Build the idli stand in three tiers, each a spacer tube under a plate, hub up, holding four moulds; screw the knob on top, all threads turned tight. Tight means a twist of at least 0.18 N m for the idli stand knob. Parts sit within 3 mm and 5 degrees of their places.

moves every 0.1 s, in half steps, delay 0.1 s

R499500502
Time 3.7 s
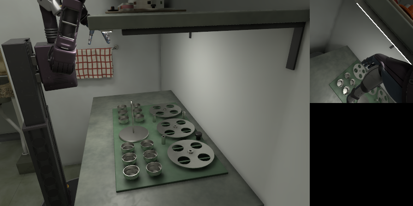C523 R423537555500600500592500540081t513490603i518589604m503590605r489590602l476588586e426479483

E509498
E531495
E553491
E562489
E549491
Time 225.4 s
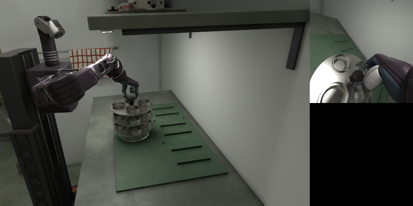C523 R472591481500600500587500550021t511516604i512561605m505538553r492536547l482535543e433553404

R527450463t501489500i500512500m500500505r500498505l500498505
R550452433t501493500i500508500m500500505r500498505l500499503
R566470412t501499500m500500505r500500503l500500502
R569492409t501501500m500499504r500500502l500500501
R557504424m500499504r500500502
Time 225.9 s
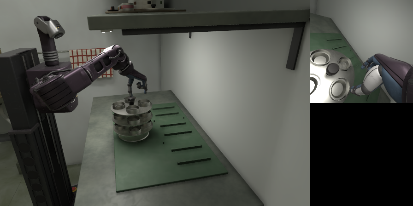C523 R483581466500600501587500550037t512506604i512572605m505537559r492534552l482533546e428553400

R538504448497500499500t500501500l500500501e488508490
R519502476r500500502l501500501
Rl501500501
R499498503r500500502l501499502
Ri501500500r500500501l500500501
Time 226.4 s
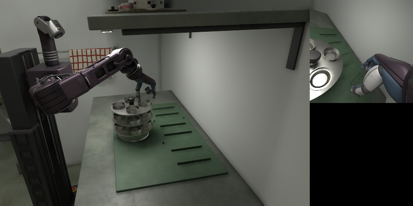C523 R491581456500600500587500550035t513507604i512572605m505537562r492534555l482533548e426556398

Rl500500501
Rl500500501
Rl500500501
hold
hold
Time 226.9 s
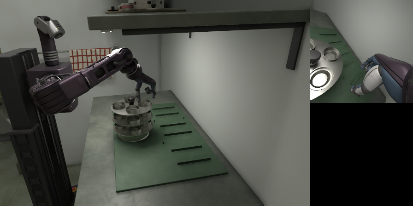C523 R491581456500600500587500550035t513507604i513572605m505537562r492534555l482533550e426556398

hold
hold
hold
hold
hold
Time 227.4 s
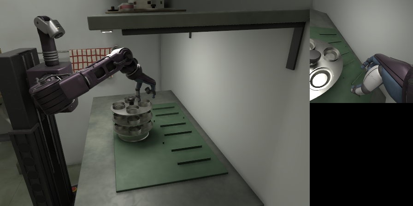C523 R491581456500600500587500550035t513507604i513572605m505537562r492534555l482533550e426556398

done
